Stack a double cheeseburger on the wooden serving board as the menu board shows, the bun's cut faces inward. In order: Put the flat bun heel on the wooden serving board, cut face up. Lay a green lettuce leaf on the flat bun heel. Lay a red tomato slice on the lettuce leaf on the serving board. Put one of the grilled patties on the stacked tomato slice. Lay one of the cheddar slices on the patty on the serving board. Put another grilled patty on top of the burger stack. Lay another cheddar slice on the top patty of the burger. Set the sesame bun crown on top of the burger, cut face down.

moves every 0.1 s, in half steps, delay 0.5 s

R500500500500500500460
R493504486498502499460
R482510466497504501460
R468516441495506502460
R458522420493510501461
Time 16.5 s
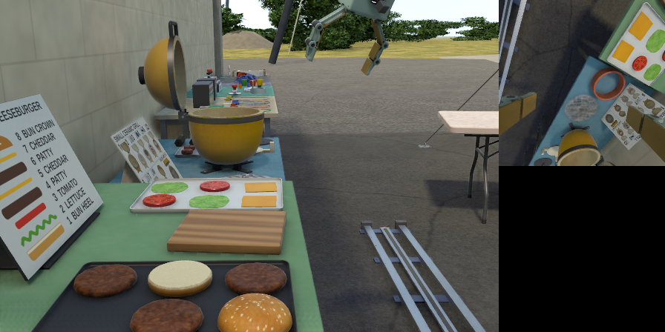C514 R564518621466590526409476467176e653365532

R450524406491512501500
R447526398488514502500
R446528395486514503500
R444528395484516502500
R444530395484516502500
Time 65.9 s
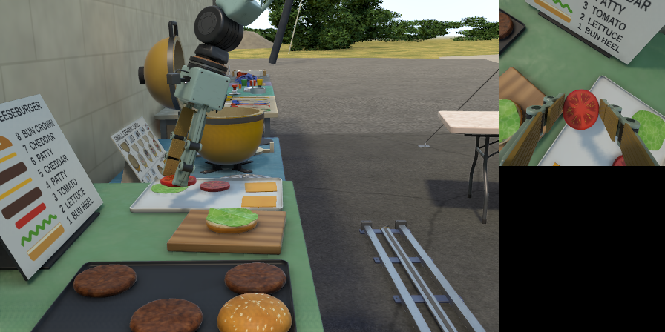C514 R461571534468594487458498591076e573413521

R560504428
R555510434
R544520447
R531532461
R517536479
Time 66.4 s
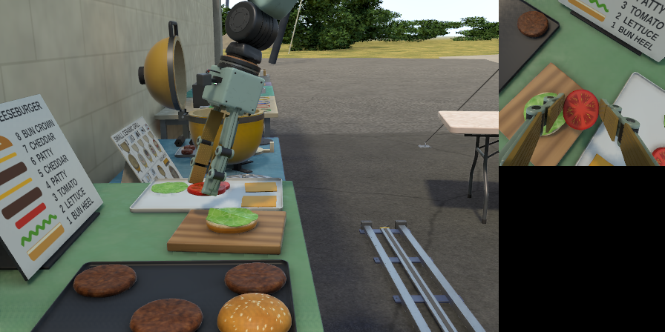C514 R479570513468594486456499590076e582401509

R506532492
R500520500
hold
hold
hold
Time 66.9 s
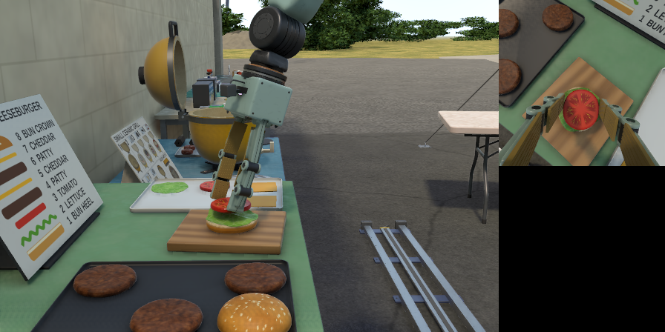C514 R490576500469594486456499590076e582400503

hold
R500500500499500502522
hold
R500500500499500502500
hold
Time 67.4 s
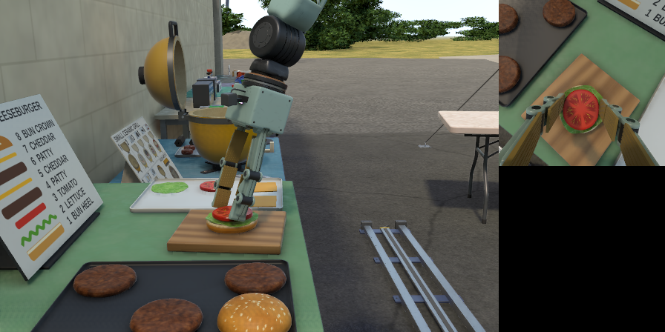C514 R490579500470594485456500590076e581401503

hold
hold
hold
hold
R497482497
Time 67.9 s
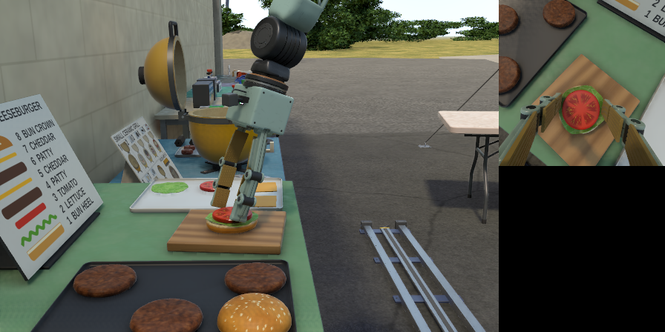C514 R490579500469594485456500590098e581401503

R491464490500500500491
R471462471
R449474451501498498500
R436488435502498494500
R433492431
R428498429503500497500
R430500430503498497500
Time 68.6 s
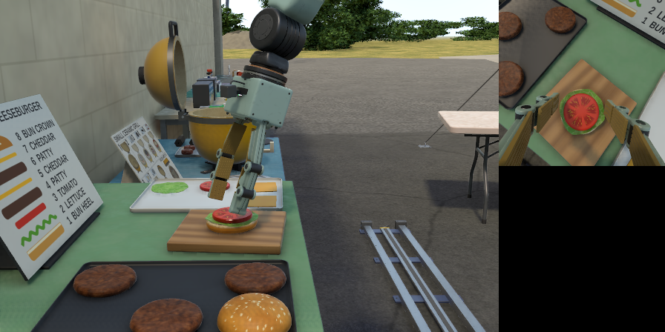C514 R489574499469594484456500590098e583399503

R429502427502498496500
R430506428501498498500
R430508428501498498500
R431510430503498499500
R434514434503498499500
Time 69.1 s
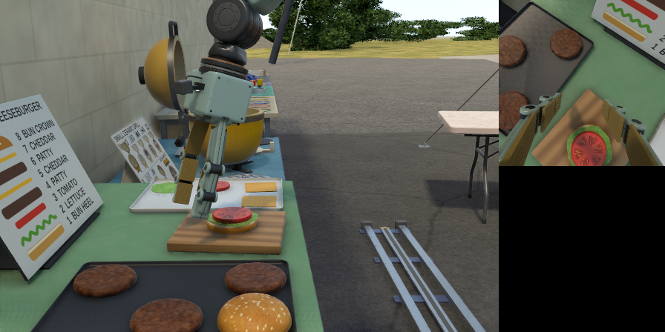C514 R471571481474596487455500589089e576404491

R439514438
R448516448499500502500
R457514456499500502500
R467510465
R476508475
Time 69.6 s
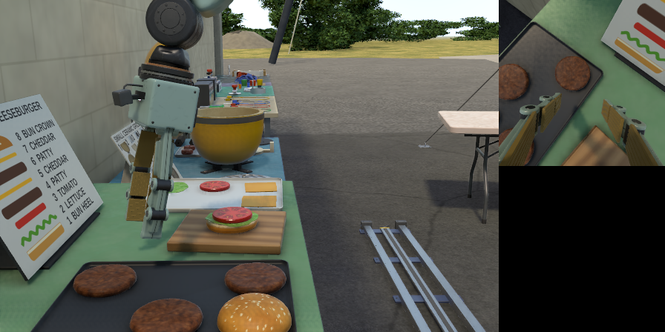C514 R452573462480597490453500588089e565418478

R488504488
R495502496
hold
hold
R499518502497492501500
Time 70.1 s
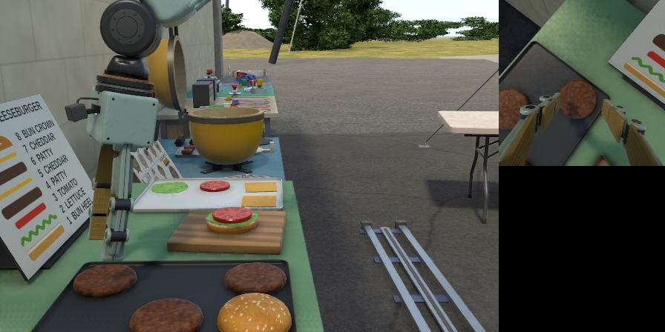C514 R439576449481598490453500588089e556433469

R499534502497486501500
R497542501499490502500
R500534500
R500526500
R500520500500500500500
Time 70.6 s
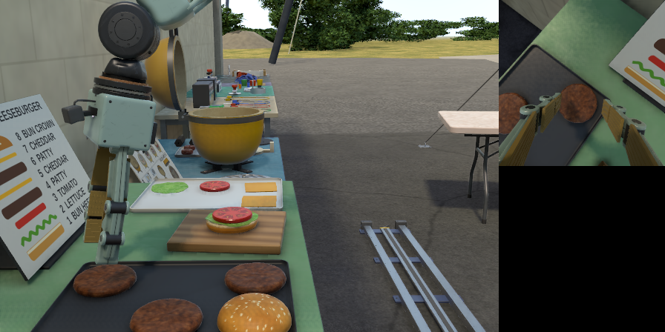C514 R439578448480597489451500587089e555434469

R504510495
R506506490
R508510486
R509514484
R511514483
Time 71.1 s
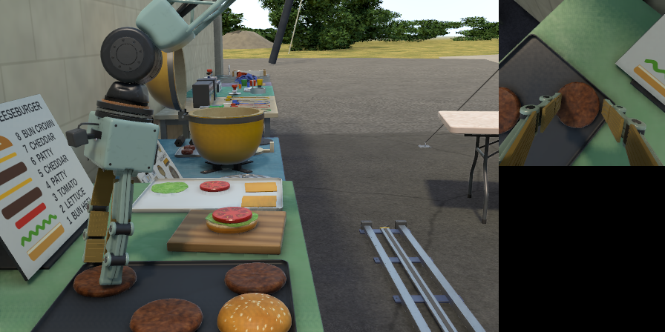C514 R439586448480597488447500585089e553438470

R512512481500500500490
R512508481500500500490
R511506483500500500490
R511506483
R511506485499500497490
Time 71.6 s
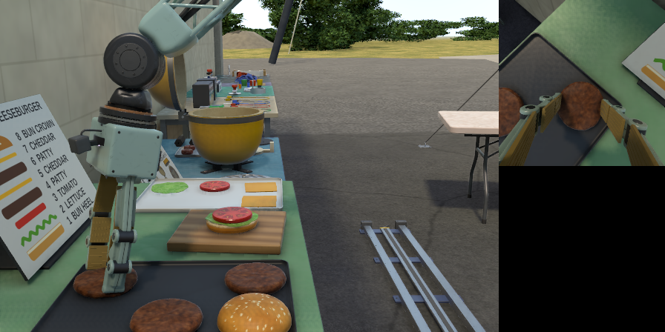C514 R441588445480597488447500585089e553438468

R510504487499500497490
R508502486500500500490
R507502488500500500490
R506504492499500497490
R505502493499500497490
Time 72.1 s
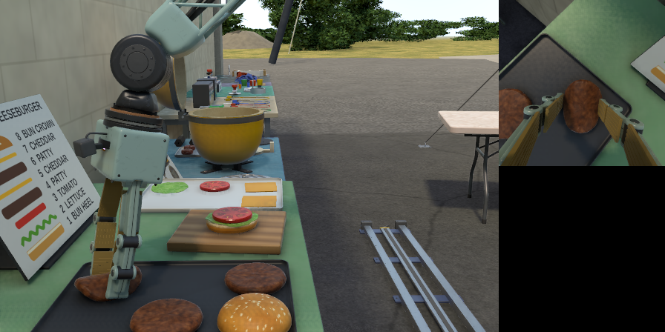C514 R443588441480597488447500585082e555436465

R504502495500500500490
R503500497500500500490
R501500498500500500490
hold
hold
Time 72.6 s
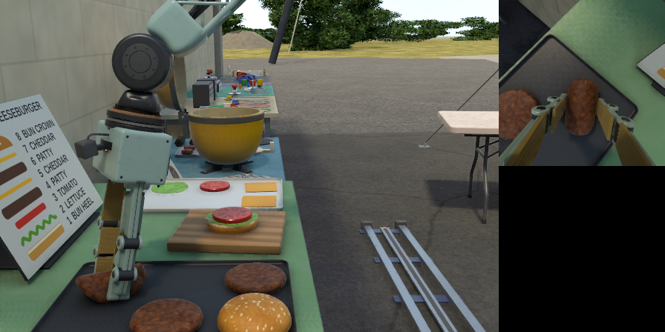C514 R445588438481597488447500585059e555436463

R499478502
R503456503
R515436517
R525434534500502500500
R540446556499506497500
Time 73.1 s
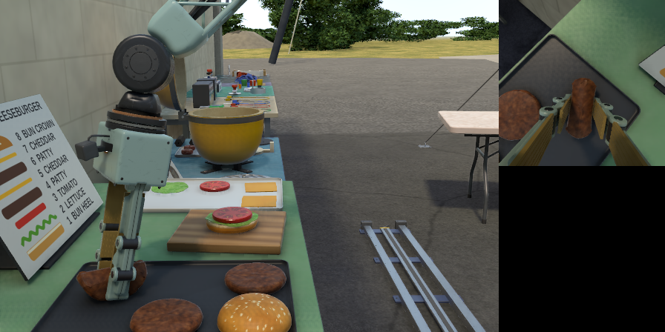C514 R445588438480597488447500585047e555435463

R553464572499508497500
R557484582501510498500
R561490582501512498500
R561494582502512496500
R561496582502512496500
